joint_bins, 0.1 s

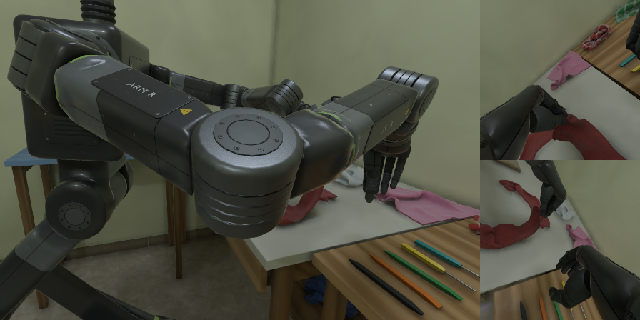R joints 69 40 -54 81 84 -72 -25, 570 -181 942, 0 0 -100, 53 85 0, 37, tips 15 21 124, 21 73 125, 4 73 125, -12 73 122, -28 75 109. L joints 81 17 -82 95 36 -92 85, 556 25 931, 10 2 -99, -97 -21 -10, 0, tips 14 -43 125, 22 -52 126, 1 -50 126, -12 -46 122, -28 -49 109. Torso joints 280. Base. Camera 235 -663 1139, 13 96 -26, 99 -12 4

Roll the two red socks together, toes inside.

128 128 128 128 128 128 128 99 128 128 128 128 128 128 128 128 128 128 128 128 128 128 128 132 129 132 134 133 121 127 0 128 128 128 128 128 128 128 128 128 128 128 128 128 128 128 128 128 128 128
